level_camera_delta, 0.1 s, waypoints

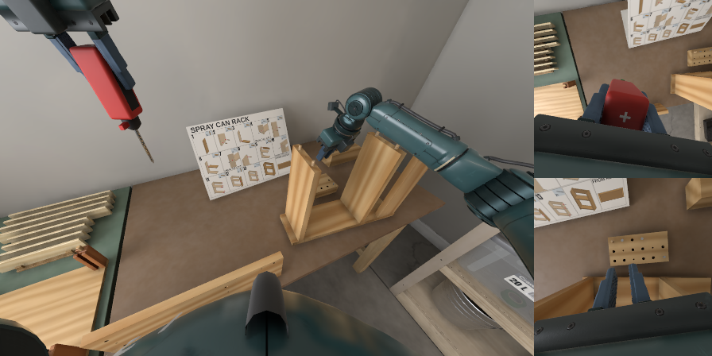R 189 345 494, -18 93 32, 88 0 48, 19. L -263 79 334, 0 97 26, 100 0 1, 42. Base. Head 0 42. Camera 570, 0 67 74, 100 0 0

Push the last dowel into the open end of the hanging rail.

R478550518501483500500 L500499500500501500490 B500500500 E501500
